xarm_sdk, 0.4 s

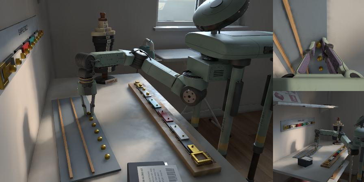R 760 -42 28, 0 0 -100, -100 0 0, 18. Base. Camera 809 947 514, -26 -89 -37, -96 27 2
arm.set_servo_cartesian([759.6, -42.2, 27.9, 179.8, -0.1, -89.7])
arm.set_gripper_position(127)
base.move(0.0, 0.0, 0.0)

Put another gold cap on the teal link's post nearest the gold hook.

arm.set_servo_cartesian([759.6, -42.2, 38.9, 179.9, -0.1, -89.7])
arm.set_gripper_position(102)
base.move(-0.1, -0.1, 0.0)
